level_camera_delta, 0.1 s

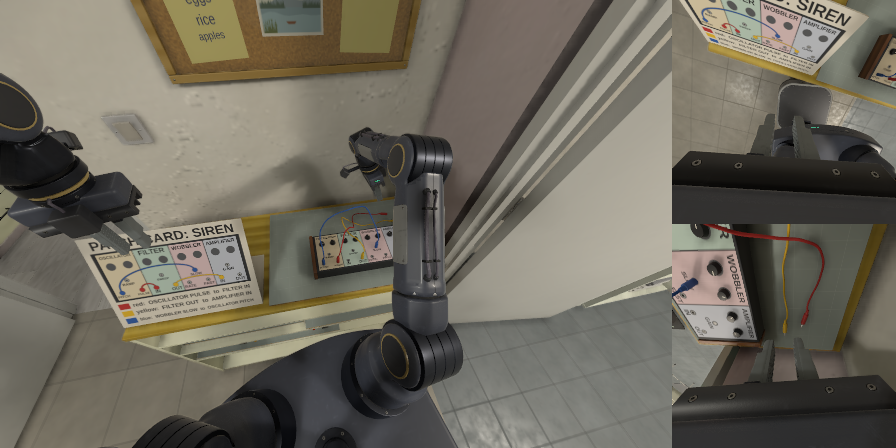R 157 582 616, 34 94 -5, -23 14 96, 22. L -344 315 215, 0 100 0, 92 0 38, 22. Base. Camera 745, 0 77 63, 100 0 0

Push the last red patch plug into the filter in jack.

R498518520506506483500 L500500500 B500500500
